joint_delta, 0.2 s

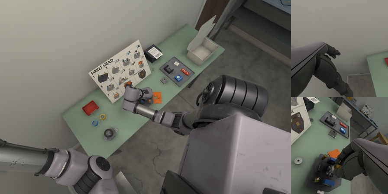R joints -2 -1 90 -32 -109 121, 317 -365 948, 0 0 -100, -58 -81 0, 14, tips 14 31 125, 22 59 126, 5 61 125, -12 43 55, -28 40 51. L joints 49 -22 96 -23 -107 -2, 607 140 1349, 0 0 -100, -100 0 0, 96, tips 15 12 123, 26 -105 124, 5 -106 125, -16 -106 122, -40 -102 103. Torso joints 756. Base. Head -66 68. Camera 183 -52 1764, 15 -34 -93, -92 -40 0

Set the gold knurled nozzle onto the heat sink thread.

R483494515475534445504t500497500i501504500m500504500r500500501l500500500 L499500501500500500500 B500500500
